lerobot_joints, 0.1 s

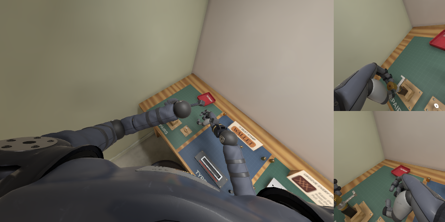R joints -13 16 -12 114 24 -41 47, 460 -113 120, 23 69 -68, 95 -31 0, 11, tips 17 28 107, 18 66 108, 6 43 74, -10 40 66, -22 39 60. L joints 30 12 -62 109 -6 -112 85, 452 39 157, 0 0 -100, -87 -49 0, 16, tips 15 -29 124, 24 -59 125, 6 -61 126, -10 -42 56, -22 -41 51. Torso joints 858. Base. Head 12 60. Camera 116 14 733, 49 10 -86, 21 -98 0
{"right_j1.pos": -13.5, "right_j2.pos": 15.6, "right_j3.pos": -11.5, "right_j4.pos": 113.8, "right_j5.pos": 23.8, "right_j6.pos": -40.9, "right_j7.pos": 46.6, "right_grip.pos": 12, "right_thumb_x.pos": 17.0, "right_thumb_y.pos": 28.1, "right_thumb_z.pos": 106.9, "right_index_x.pos": 17.5, "right_index_y.pos": 65.6, "right_index_z.pos": 107.9, "right_middle_x.pos": 6.1, "right_middle_y.pos": 43.4, "right_middle_z.pos": 74.4, "right_ring_x.pos": -10.2, "right_ring_y.pos": 40.1, "right_ring_z.pos": 66.0, "right_little_x.pos": -21.7, "right_little_y.pos": 38.7, "right_little_z.pos": 59.9, "left_j1.pos": 30.1, "left_j2.pos": 11.9, "left_j3.pos": -61.7, "left_j4.pos": 108.5, "left_j5.pos": -5.7, "left_j6.pos": -111.6, "left_j7.pos": 84.7, "left_grip.pos": 17, "left_thumb_x.pos": 15.5, "left_thumb_y.pos": -29.0, "left_thumb_z.pos": 124.2, "left_index_x.pos": 23.6, "left_index_y.pos": -59.4, "left_index_z.pos": 125.2, "left_middle_x.pos": 6.5, "left_middle_y.pos": -61.3, "left_middle_z.pos": 125.9, "left_ring_x.pos": -10.0, "left_ring_y.pos": -42.1, "left_ring_z.pos": 56.1, "left_little_x.pos": -21.7, "left_little_y.pos": -41.3, "left_little_z.pos": 51.3, "t1.pos": 858.4, "forward.pos": 0.0, "left.pos": 0.0, "turn_left.pos": 0.0, "pan.pos": 11.9, "tilt.pos": 59.7}

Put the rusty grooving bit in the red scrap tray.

{"right_j1.pos": -13.5, "right_j2.pos": 15.6, "right_j3.pos": -11.5, "right_j4.pos": 113.8, "right_j5.pos": 23.8, "right_j6.pos": -40.8, "right_j7.pos": 46.6, "right_grip.pos": 12, "right_thumb_x.pos": 17.0, "right_thumb_y.pos": 27.8, "right_thumb_z.pos": 106.7, "right_index_x.pos": 17.2, "right_index_y.pos": 64.9, "right_index_z.pos": 108.0, "right_middle_x.pos": 6.0, "right_middle_y.pos": 43.5, "right_middle_z.pos": 74.5, "right_ring_x.pos": -10.1, "right_ring_y.pos": 40.2, "right_ring_z.pos": 65.3, "right_little_x.pos": -21.4, "right_little_y.pos": 38.6, "right_little_z.pos": 59.9, "left_j1.pos": 30.7, "left_j2.pos": 11.6, "left_j3.pos": -61.1, "left_j4.pos": 109.6, "left_j5.pos": -5.3, "left_j6.pos": -113.2, "left_j7.pos": 84.0, "left_grip.pos": 2, "left_thumb_x.pos": 16.6, "left_thumb_y.pos": -45.3, "left_thumb_z.pos": 119.3, "left_index_x.pos": 22.5, "left_index_y.pos": -51.3, "left_index_z.pos": 122.6, "left_middle_x.pos": 5.9, "left_middle_y.pos": -52.3, "left_middle_z.pos": 122.5, "left_ring_x.pos": -10.5, "left_ring_y.pos": -41.7, "left_ring_z.pos": 56.6, "left_little_x.pos": -21.2, "left_little_y.pos": -41.1, "left_little_z.pos": 51.9, "t1.pos": 858.4, "forward.pos": 0.0, "left.pos": 0.0, "turn_left.pos": 0.0, "pan.pos": 11.9, "tilt.pos": 59.7}
